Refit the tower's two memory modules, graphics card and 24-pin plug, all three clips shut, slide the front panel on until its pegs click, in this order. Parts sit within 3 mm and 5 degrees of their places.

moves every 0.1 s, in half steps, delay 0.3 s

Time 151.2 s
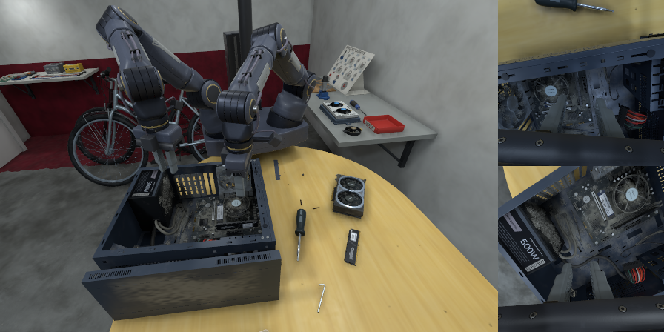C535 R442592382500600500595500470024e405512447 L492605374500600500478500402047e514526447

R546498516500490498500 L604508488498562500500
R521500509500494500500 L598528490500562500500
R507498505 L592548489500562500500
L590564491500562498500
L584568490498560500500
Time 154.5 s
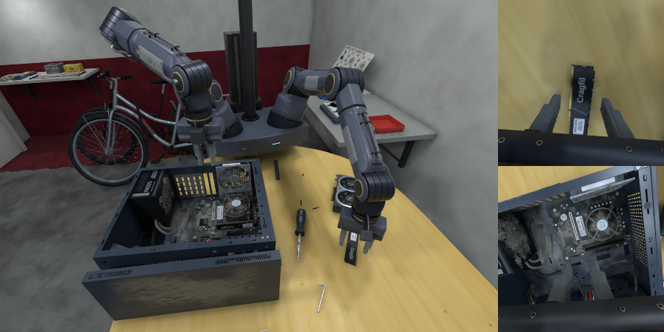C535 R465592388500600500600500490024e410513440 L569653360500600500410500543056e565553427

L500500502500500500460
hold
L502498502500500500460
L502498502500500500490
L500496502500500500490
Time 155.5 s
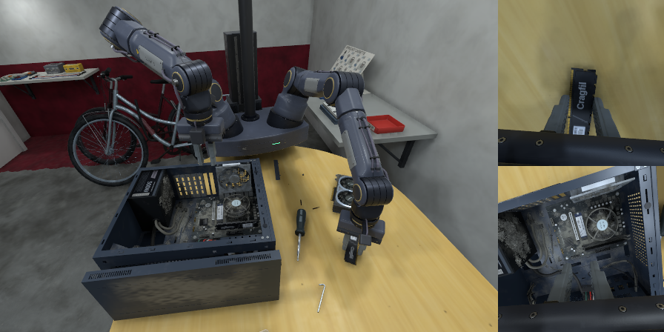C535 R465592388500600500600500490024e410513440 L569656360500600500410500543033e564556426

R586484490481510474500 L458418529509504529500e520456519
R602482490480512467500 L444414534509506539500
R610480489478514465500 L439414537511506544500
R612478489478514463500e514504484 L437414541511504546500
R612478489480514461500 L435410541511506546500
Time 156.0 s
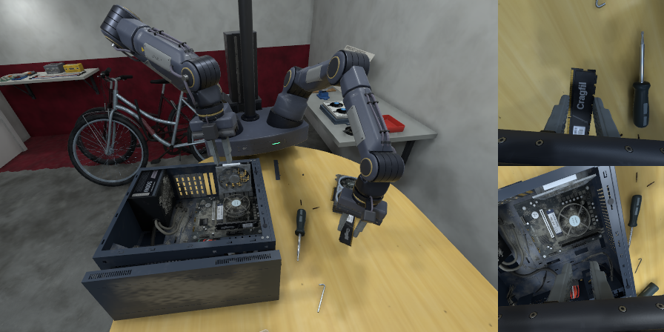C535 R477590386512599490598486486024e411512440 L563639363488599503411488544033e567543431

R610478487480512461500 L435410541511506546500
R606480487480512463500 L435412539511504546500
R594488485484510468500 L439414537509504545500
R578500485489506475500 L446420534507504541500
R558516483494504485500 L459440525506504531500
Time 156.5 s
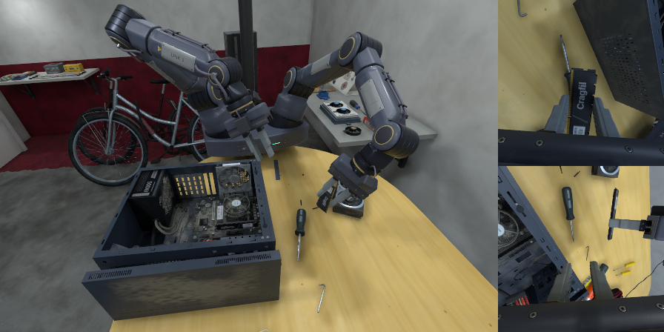C535 R509585382543584467584449480024e416512436 L545614374447584514428447545033e576535438

R540530483497502494500 L476462517504502519500
R531538479 L487482509501500510500
R526534481 L495492505
R518526486
R511514493 L500498502
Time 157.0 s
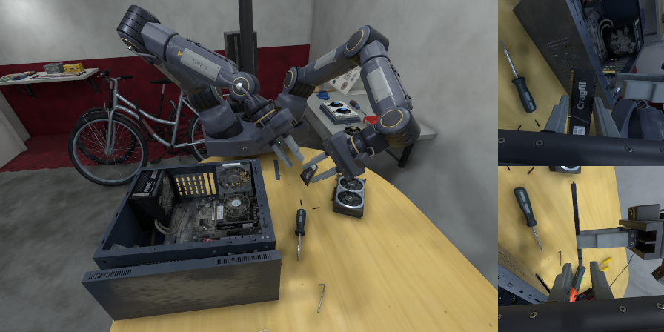C535 R526589377554574460574435480024e427513429 L534598380427565519447427543033e581532442

R504506498
hold
hold
hold
hold
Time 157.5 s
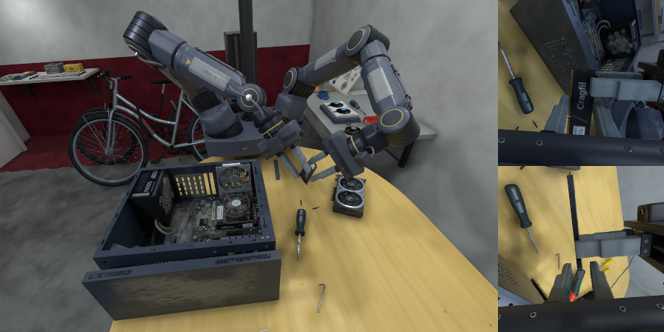C535 R530594374554574460574435480024e432516424 L534598380426565519447427543033e582531442

R498496504
R495494505498500500476
R495494505
hold
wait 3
L500498502500500500522
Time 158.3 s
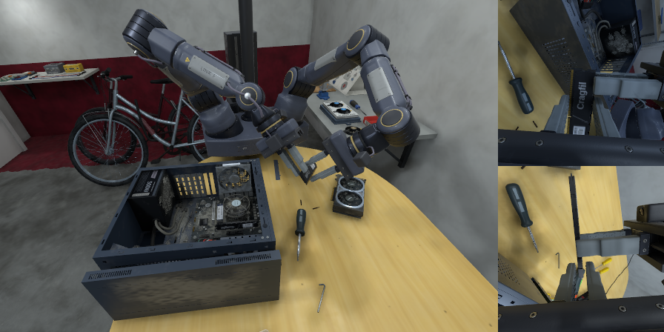C535 R529593374554574459574435481006e432515425 L534598380426565519447427543033e582531442

hold
hold
hold
hold
hold
hold
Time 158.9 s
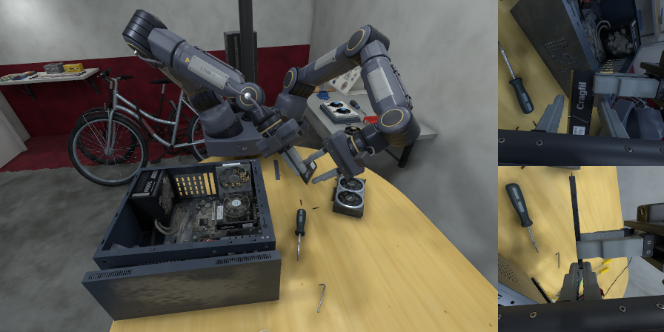C535 R529593374554573459574435481005e432515424 L534598380426565519447427543053e582531442

L508492501
L518482498
L535468494
L543460491
L539464491
L527476495
hold
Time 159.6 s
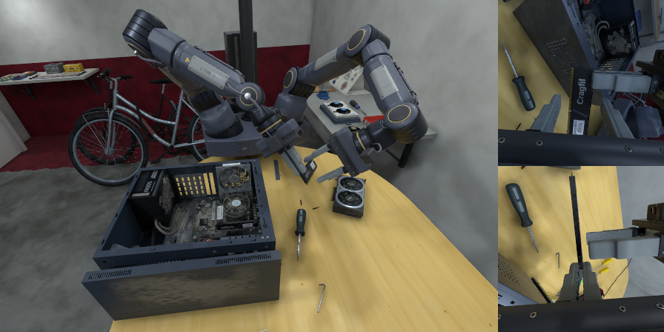C535 R529593374554573459574435481005e432515425 L538594379426565519447427543055e583531443

L504496502
hold
hold
R486500502506504501500 L507498511503498494508
R469502502514512502500 L515500522506492487500
R443504503524522503500 L531504540509484473500
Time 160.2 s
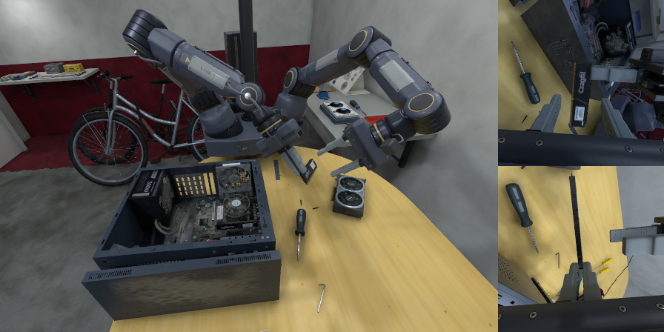C535 R529593374554573459574435481005e432515425 L544589378426565519447427543055e584532443

R423504505532528504500 L548506556511478461500
R409506505537534507500 L559506565511472455500
R403508506539540509500e462502516 L562506570512468453500
R401508506539542511500 L564506570510466453500
R401508506537544512500 L566506570508466453500
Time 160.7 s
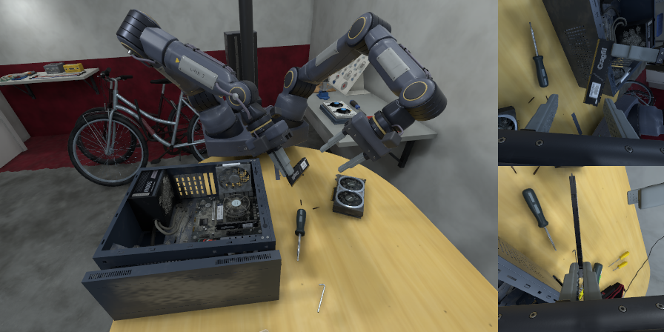C535 R518594375547581464571441461005e426515427 L550590385437576516431436533063e583522451

R399506504537546514500 L566504572503464454500
R401506504532544516500 L564502570499464456500
R397506506530546518500 L562502568497462457500
R401508506528546519500 L557502561497466461500
R407510505526544519500 L543500545497476471500
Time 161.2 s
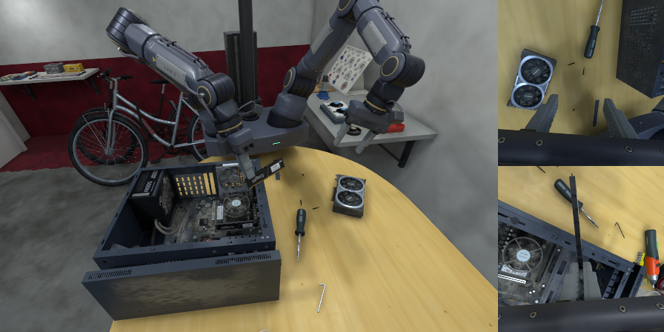C535 R492596376528594480551468420005e418514433 L568592403470595508405470502063e579504470

R417518504522542519500 L527500529498484482500
R443538503514530516500 L512500514499492492500
R473560505507518511500
R498574504e500532464
R510576503
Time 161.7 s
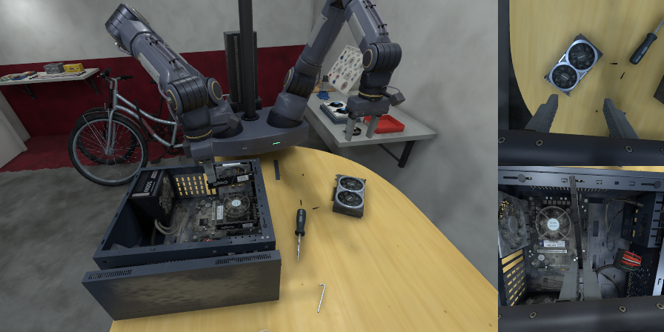C535 R469599377510599496520494402005e417512436 L580593416497600501403497478063e575497485

R510558503500500500500
R507538505
R504516502
hold
hold
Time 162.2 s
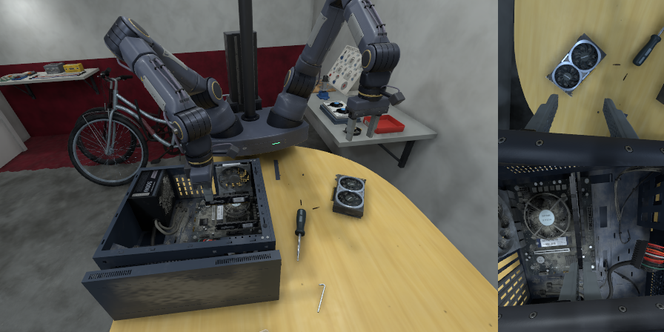C535 R465617378503600501508500400005e417519428 L581593417499600500403500476063e575497486

hold
R502510502
R506524503
R509546505
R513560506
R517564506500500504500
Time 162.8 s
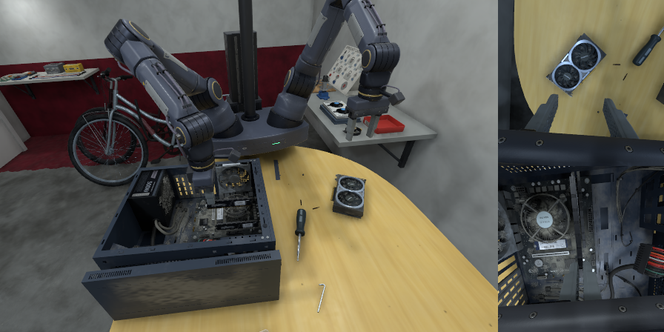C535 R465620378503600500508500400005e418520426 L581593417499600500403500476063e575497485

R518554504497500506500
R514536502497500506500
R508522501500500504500
R504514500
R500514502
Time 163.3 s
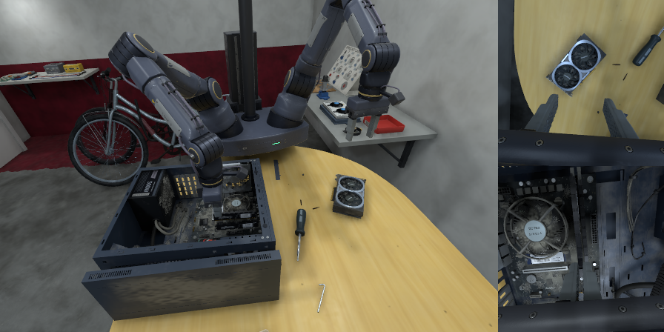C535 R469634378501600500508500400005e422527418 L581593417499600500403500476063e575497485

R498512502
R494508501
R496504503
R497500506
hold
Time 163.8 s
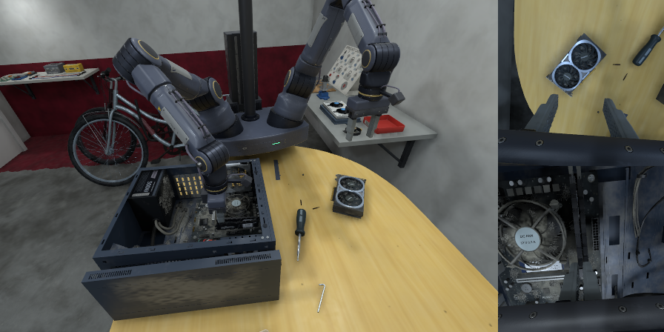C535 R470640378499600500508500400005e425530415 L581593417499600500403500476063e575497486

R499500506500498502500
R502500504
R504500502
R504502498
R504502498500500498500
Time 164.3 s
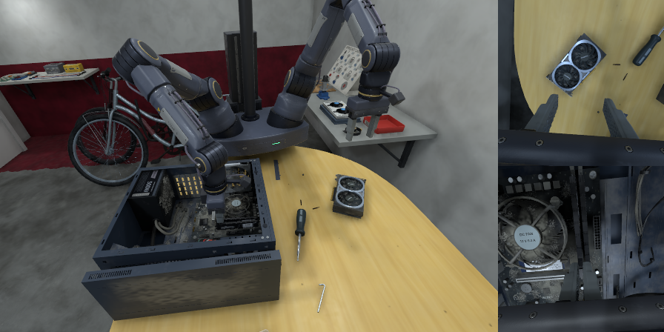C535 R470640379499600500508500400005e424530415 L581593417499600500403500476063e575497486

R502502500
R500504502
R498504502500500498500
R498504502
hold
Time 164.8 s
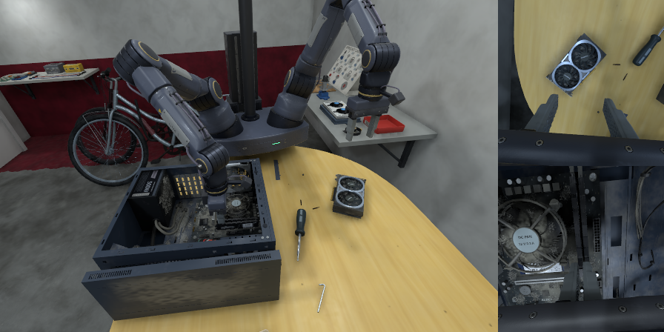C535 R470641378499600500509500400005e425530415 L581593417499600500403500476063e575497486

hold
R498500502 L500498502
R498498502
R500492502
R500488502
R500488502
hold
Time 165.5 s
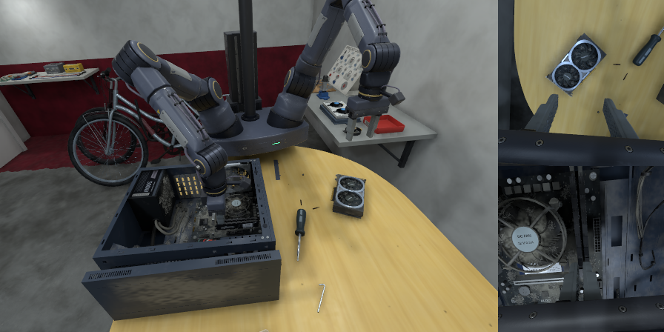C535 R470642378500600500509500400005e424531415 L581593417499600500403499476063e575497486

hold
R498494500
R498496500498500500510
R498498502498500500508
hold
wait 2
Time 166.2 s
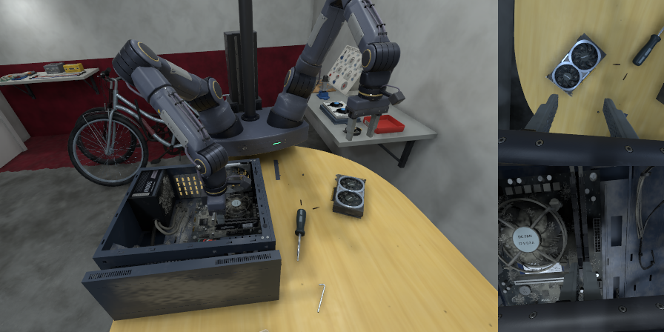C535 R470641378500600500509500400005e424530415 L581593417499600500403499476063e575497486

hold
hold
R502496500e494506499
R502492500
R502490502
R502490502
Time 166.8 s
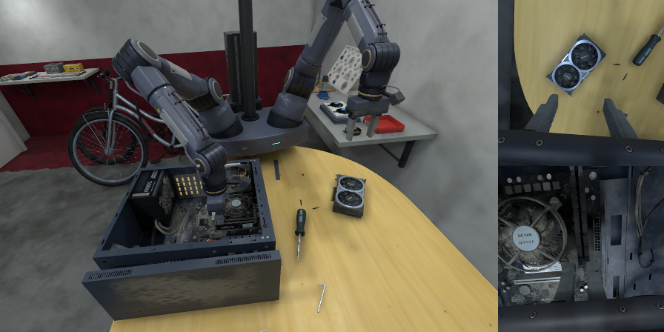C535 R470641378500600499509499400013e424530415 L581593417499600500403500476063e575497486

hold
R500498500
R500498500500500500487
hold
hold
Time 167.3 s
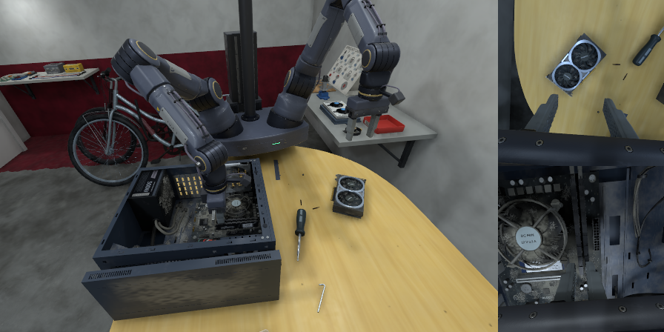C535 R470639378500600499509499400013e423530416 L581593417499600500403499476063e575497486

hold
hold
hold
R502500502
R510500503
R519500506
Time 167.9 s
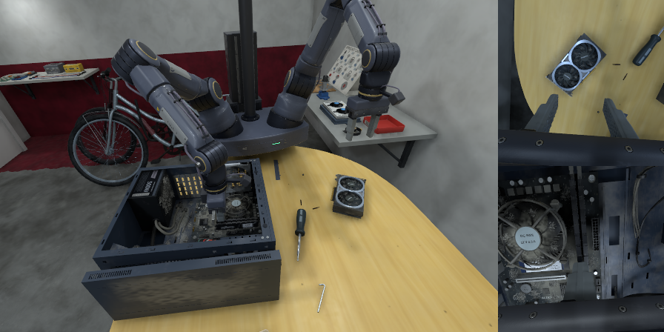C535 R470639378500600500509500400000e423530416 L581593417499600500403500476063e575497486

R535500508
R549500510
R549504510
R535512508
R519518506
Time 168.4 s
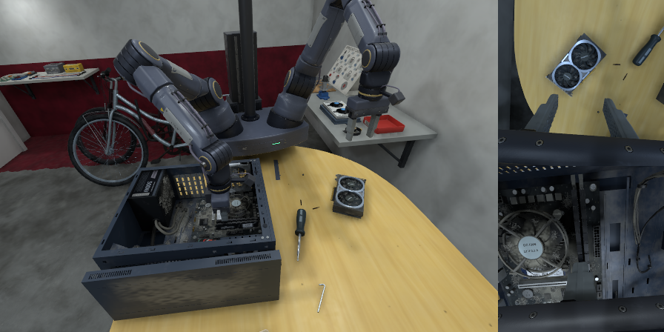C535 R474640379500600500509500400000e426530414 L581593417499600500403500476063e575497486

R509526505
R505536505
R505544505
R505546505
R500500498500500500510
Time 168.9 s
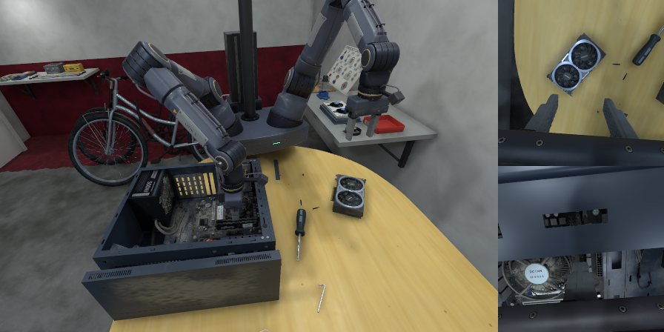C535 R482641380499600499508499400000e432531412 L581593417499600500403500476063e575497485

R500502498500500500505
R502502498
hold
hold
R498504502
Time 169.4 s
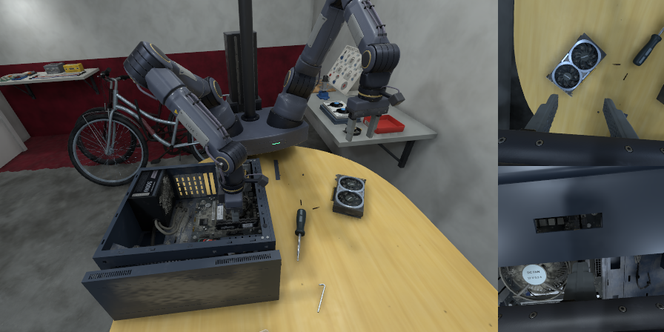C535 R482641379498600498509498400003e433531412 L581593417499600501403500476063e575497485

R498508502 L500500502
R498514504
R499520506502500498500
R499528508
R499534510504500498500
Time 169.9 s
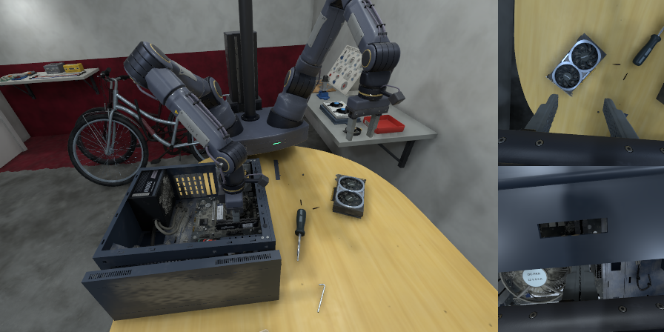C535 R482642380499600498509498400000e432531412 L581593417499600500403499476063e575497486

R499536510
R499538510
R499540510
R500500500500500500500
L500500498
hold
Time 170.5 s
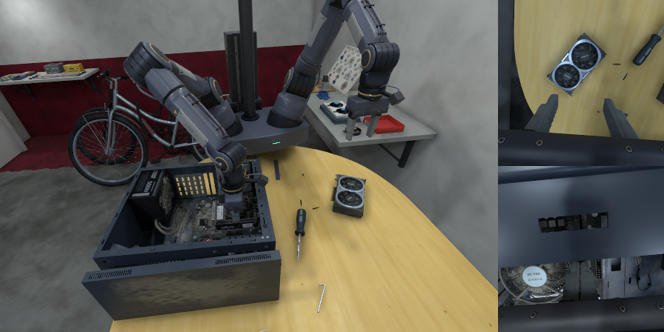C535 R482642380500600498509498400000e432532412 L581593417499600500403499476063e575497485

hold
hold
R500504504
R499510506
R499518508502500500500
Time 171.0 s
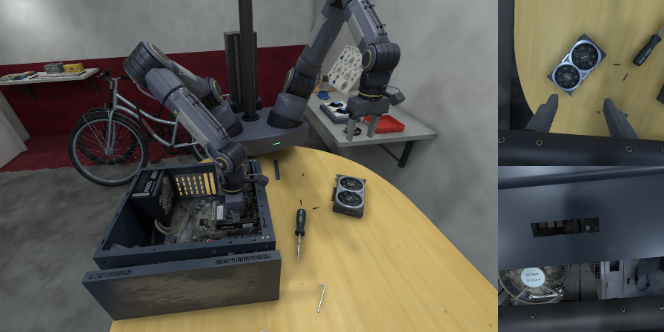C535 R482642379500600498509498400000e432531412 L581593417499600500403499476063e575497486

R499528510
R498538514504500498500
R498546516506500499500
R498552518
R500500500500500500500
hold
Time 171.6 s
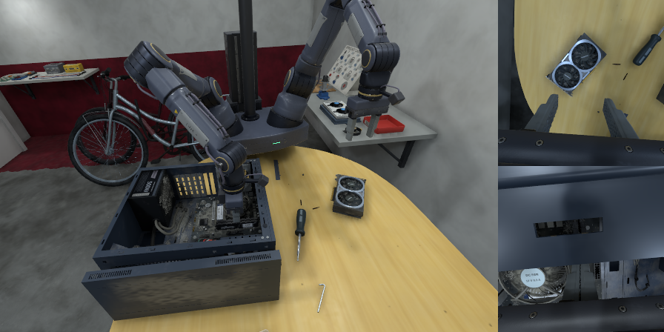C535 R482642379500600497509497400000e432531412 L581593417499600500403499476063e575497485

R500502498
hold
hold
R499504506
R499506508
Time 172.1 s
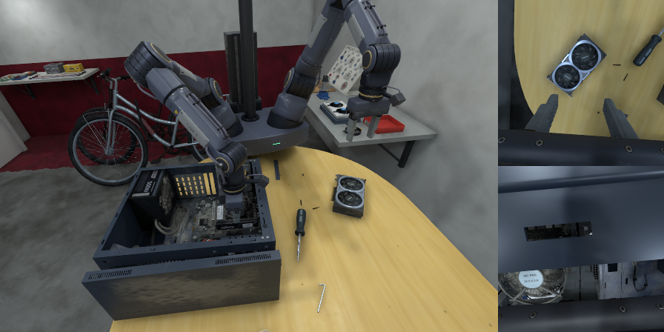C535 R483642378500600497509497400000e433531412 L581593417499600501403499476063e575497485

R499512510502500500500
R498520514504500500500
R498526518506500499500
R498532520
R497536522508500501500
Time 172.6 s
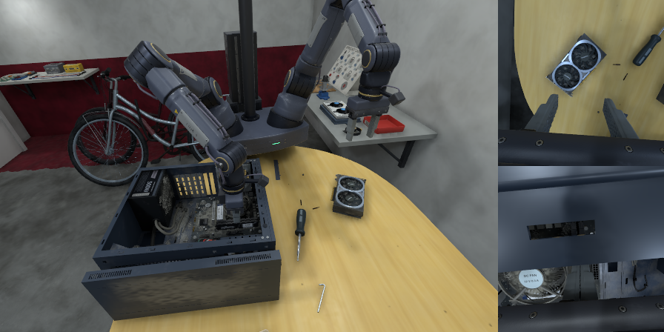C535 R483642378500600497509497400000e433531412 L581593417499600500403499476063e575497486

R497538524
hold
hold
R497532524
R497522522510500499500
R498506520512500497500
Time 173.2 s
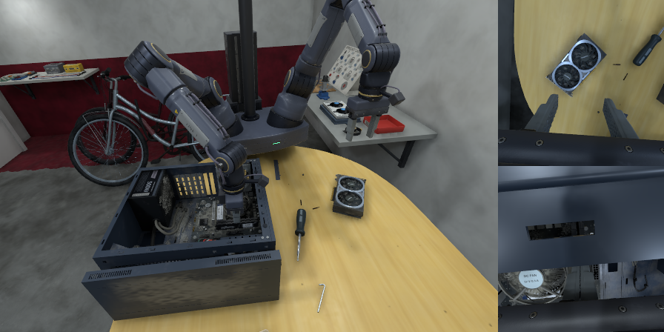C535 R483642378500600497509497400000e433531412 L581593417499600500403499476063e575497485

R502490516513498495500
R513480506514494488500
R525472489513490475500
R533480480514484465500
R539490478515482459500
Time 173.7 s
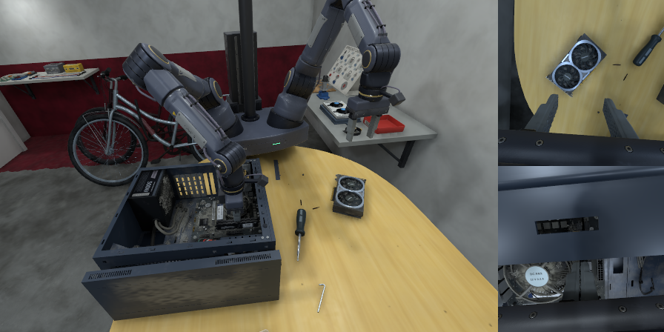C535 R483641380502600503510503401000e432532412 L581593417499600500403499476063e575497486

R541494479513482457500
R537494480509484459500
R526496487506488470500
R515498492504494480500
R508498497
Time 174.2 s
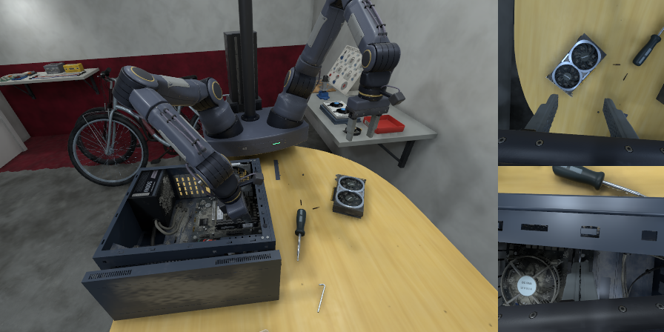C535 R493637375533593518527509404000e421544409 L581593417499600500403499476063e575497486

hold
hold
hold
R503508504498498500500
R509516505
R519530508498498500500e509524489
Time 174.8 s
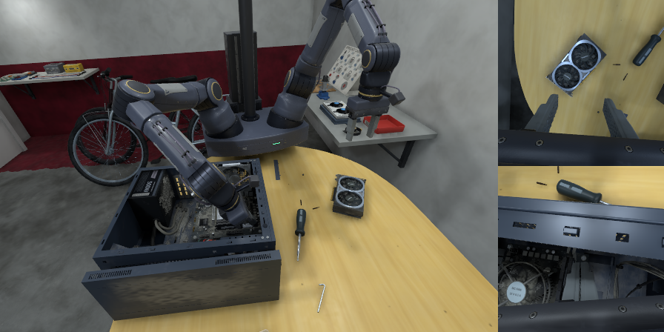C535 R496637373543587522532508405000e417552408 L581593417499600500403499476063e575497486

R523538509496500500500e512528487
R519534506496500500500
R513524506
R509518505
R509518507
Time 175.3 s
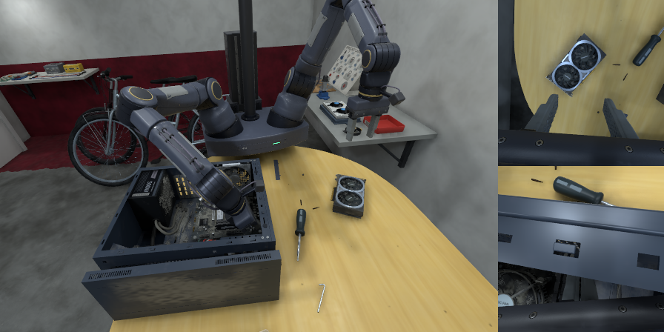C535 R500644374543588520533506406000e419556406 L581593417499600500403500476063e575496485

R505510509
R501502512
R495498509
R491496507
R487494507
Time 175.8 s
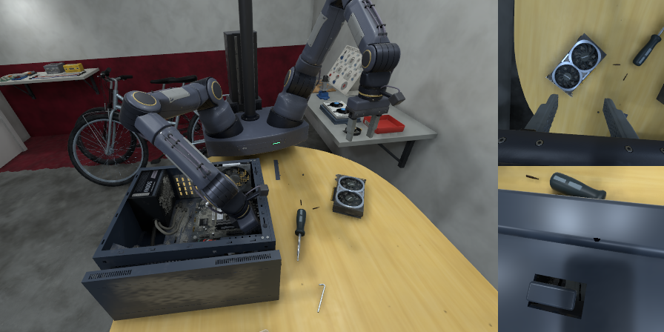C535 R502648375543588520533505406000e421559405 L581593417499600500403500476063e575496485

R487496507
R489496507
R489498505
R494498501
R496498498
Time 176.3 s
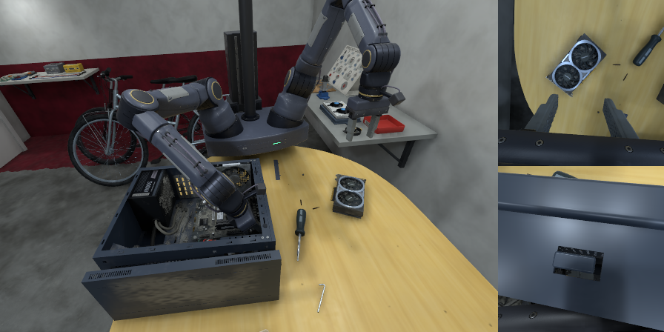C535 R500647375544588519532504405000e419558406 L581593417499600500403499476063e575496486

R498498498
hold
hold
hold
R496488500
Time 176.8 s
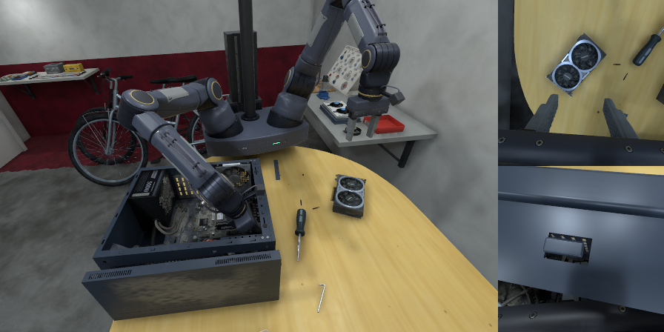C535 R500647375544588520533505406000e420558406 L581593417499600500403500476063e575496486

R492478497498502502528
R488466497498508502500
R488462501496516502500
R489470511494530501500
R491484521490542503500
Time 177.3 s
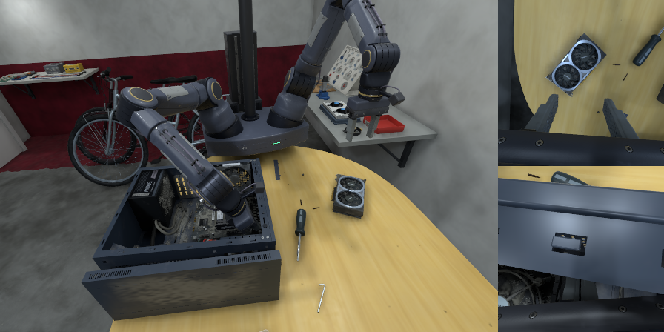C535 R499644374543588519532505405000e419556406 L581593417499600500403500476063e575496485

R495492528490550501500
R499494528490550497500
R497498522493538495500
R498498514494522497500
R499498508498510500500
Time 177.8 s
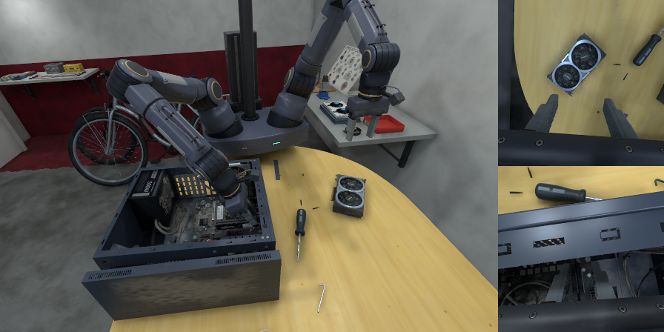C535 R496639378545589497498498400028e417541412 L581593417499600501403500476063e575496485

R500498504500504500500
R502506502
R506512501
R512524497
R516530498
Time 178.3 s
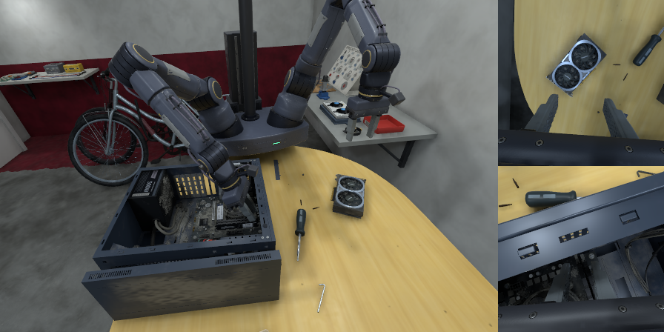C535 R496639380545588487482495402028e421532415 L581593417499600500403500476063e575496485

R512526499
R508518497498500500500
R508516499
R508514499
R506508497
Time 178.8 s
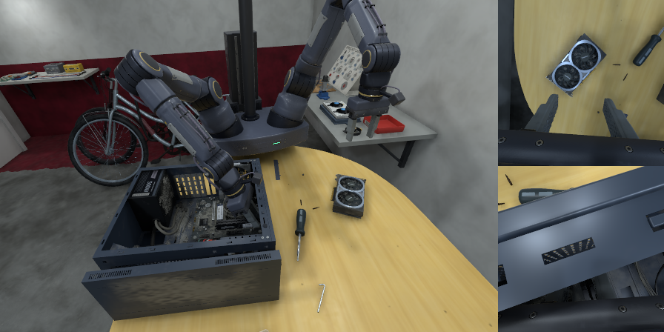C535 R499645380545588488483495402028e425535412 L581593417499600500403500476063e575496485

R501502494
R497496496
R492492497
R492492497
R492492497
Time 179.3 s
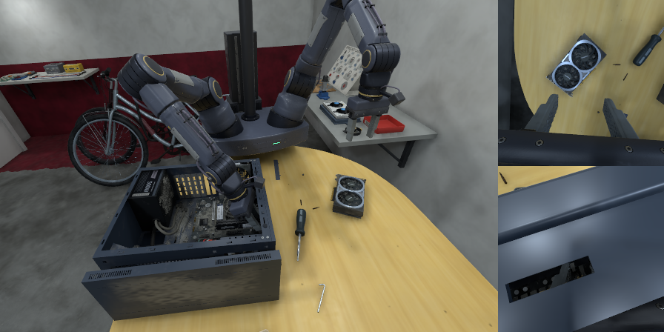C535 R501648379545588487483495402028e427538410 L581593417499600500403499476063e575496485

R492494497
R492494499
R498496502
R501496506
R503496506
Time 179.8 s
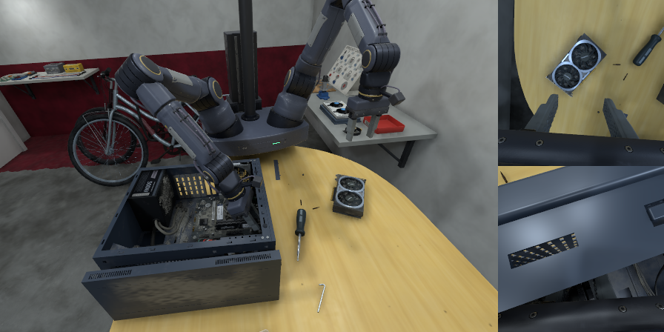C535 R499647378545588487483495402028e425537410 L581593417499600500403499476063e575496485

hold
hold
hold
R498492504 L513498506
R493482505 L533498512
R483462506500498502500 L562498520
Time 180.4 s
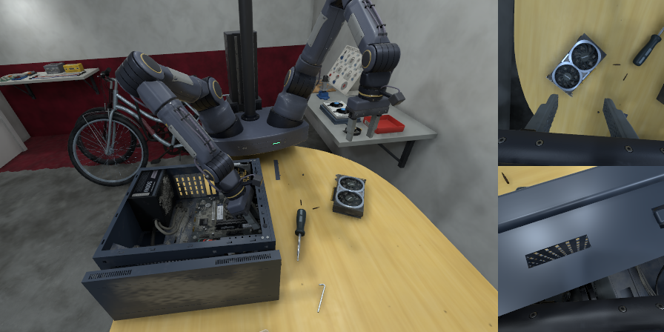C535 R499646379545588487483494402028e426536411 L581593417499600500403500476063e575496485

R471446507501496506500 L585498526
R459438503502492518500e478460536 L601498530
R448436500502486532500 L607498531
R442438495505478545500 L607498529
R439438491506474551500 L607498531
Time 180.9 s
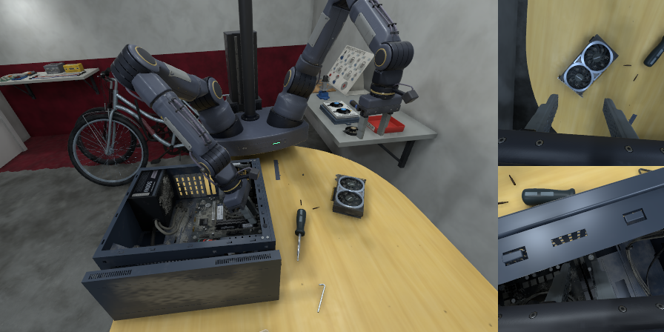C535 R497641380545589487483494402028e422532415 L590593419499600500403499476063e578497487

R445432491509478545500 L607500531
R454422495508484537540 L607498531
R480418502505494523540 L601498530
R507418507503506510540 L595498528
R544440517502524502540 L572498523
